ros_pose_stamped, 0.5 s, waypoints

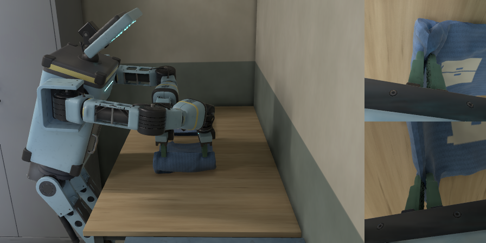R 550 -63 110, 1 19 -98, -16 97 19, 6. L 376 -65 113, -1 16 -99, 9 98 16, 7. Base. Camera 529 -1630 831, -4 94 -34, 100 3 -3
right_pose: {position: {x: 0.5502, y: -0.0628, z: 0.1102}, orientation: {x: -0.078, y: 0.992, z: 0.095, w: 0.011}}
right_gripper: {position: 0.0060}
left_pose: {position: {x: 0.3755, y: -0.0647, z: 0.1128}, orientation: {x: -0.045, y: -0.996, z: -0.081, w: 0.009}}
left_gripper: {position: 0.0068}
base: {forward: 0.0000, left: 0.0000, turn_left: 0.000}

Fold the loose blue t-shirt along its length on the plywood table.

right_pose: {position: {x: 0.5499, y: -0.0953, z: 0.0760}, orientation: {x: -0.049, y: 0.995, z: 0.091, w: 0.008}}
right_gripper: {position: 0.0032}
left_pose: {position: {x: 0.3744, y: -0.0971, z: 0.0783}, orientation: {x: -0.032, y: -0.996, z: -0.077, w: 0.009}}
left_gripper: {position: 0.0047}
base: {forward: 0.0002, left: 0.0000, turn_left: 0.000}
